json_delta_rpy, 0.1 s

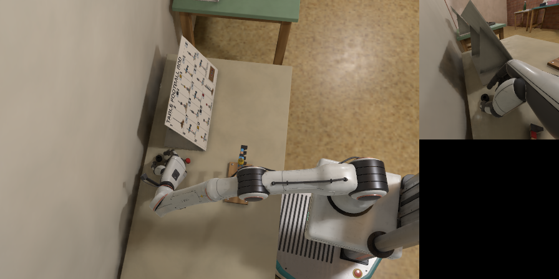R 818 -37 39, 61 -38 -70, -53 -85 0, 25, tips 21 34 177, 22 99 178, 9 61 105, -14 57 94, -31 56 84. Base. Camera 404 454 1759, 12 -34 -93, -97 -25 -4

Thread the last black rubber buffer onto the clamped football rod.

{"arm": {"position": {"x": 2.4, "y": -1.3, "z": -4.9}, "rotation": {"roll": -0.1, "pitch": 0.0, "yaw": 0.1}, "grip": 0.19}}
